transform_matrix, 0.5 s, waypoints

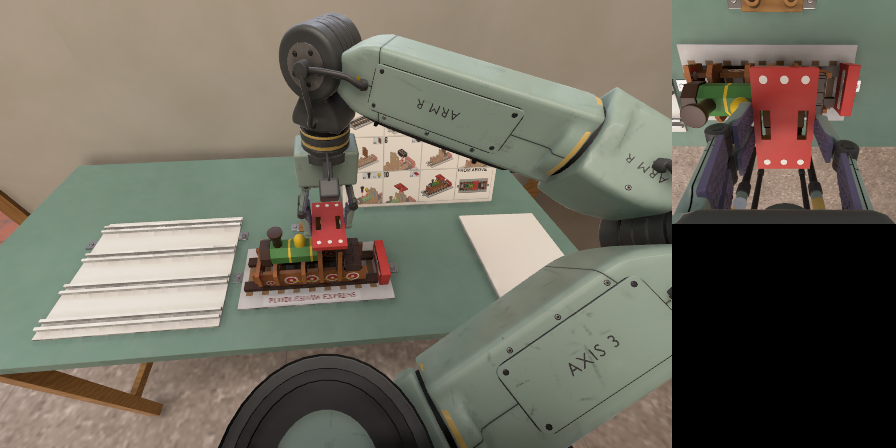R 544 -19 169, -1 0 -100, -1 -100 0, 57. Base. Head -5 48. Camera 235 -7 500, 67 -6 -74, -8 -100 0
matrix: 1.000 -0.008 -0.007 0.544 -0.008 -1.000 -0.001 -0.019 -0.007 0.001 -1.000 0.169; gripper: 0.057
base: 0.000 0.000 0.000
head: -0.084 0.836

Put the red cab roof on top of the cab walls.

matrix: 1.000 -0.001 0.002 0.545 -0.001 -1.000 -0.008 -0.019 0.002 0.008 -1.000 0.159; gripper: 0.056
